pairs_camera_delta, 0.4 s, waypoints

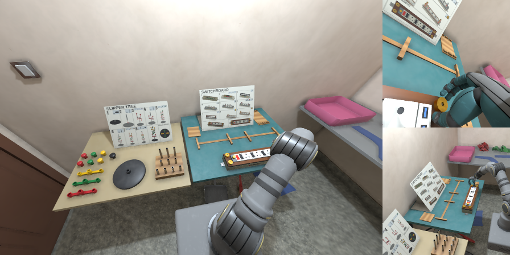R 523 118 785, 0 72 69, 40 -63 66, 30, tips 12 18 104, 20 60 105, 6 61 105. Base. Head -10 44. Camera 695, 0 -72 -69

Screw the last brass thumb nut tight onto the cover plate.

position x=+1 y=-20 z=-21 grip=-1 thumb thumb_x=+0 thumb_y=+0 thumb_z=+0 index index_x=+0 index_y=+1 index_z=+0 middle middle_x=+0 middle_y=-1 middle_z=+0 | base forward=+0 left=+0 turn_left=+0.0
